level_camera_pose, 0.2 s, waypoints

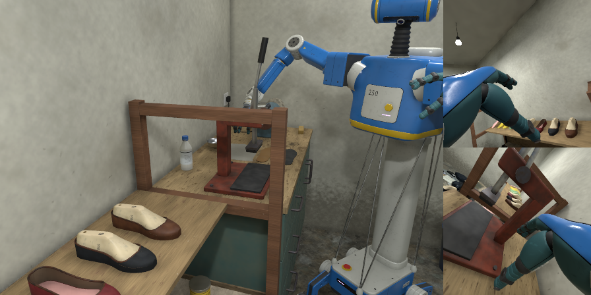R 100 454 1577, -15 95 -26, -50 -30 -81, 96, tips 15 -12 123, 21 106 124, 4 106 125. L 508 166 847, -85 50 17, 52 77 36, 96, tips 15 12 123, 21 -106 124, 4 -106 125. Base. Camera 632, 0 32 95, 100 1 0
R525614644485595474450470419096t500500500i500500500m500500500 L627541462415550517552577536096t500500500i500500500m500500500 B500500500

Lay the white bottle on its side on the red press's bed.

L627542461
